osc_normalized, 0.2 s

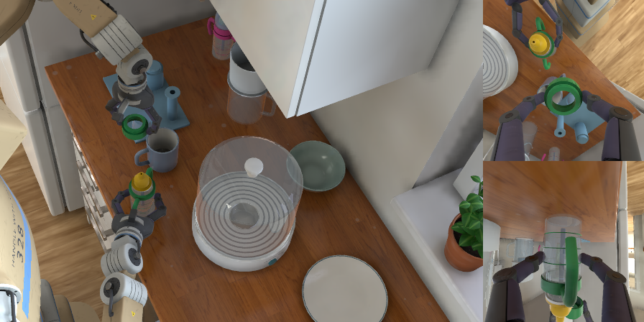R 402 118 63, 43 82 -38, -89 46 0, 52, tips 0 -37 146, 0 32 146. L 423 219 205, 0 0 -100, -77 64 0, 52, tips 0 35 146, 0 -34 146. Base. Camera 181 -718 1537, 27 48 -83, 93 -37 9

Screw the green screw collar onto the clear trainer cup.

[0.000, 0.000, 0.000, 0.000, 0.000, 0.000, 0.41, 0.000, 0.000, 0.000, 0.000, 0.000, 0.000, -0.047, -0.292, 0.029, 0.007, 0.012, 0.350, 0.40, 0.000, 0.000, 0.000, 0.000, 0.000, 0.000, 0.000, 0.000, 0.000]
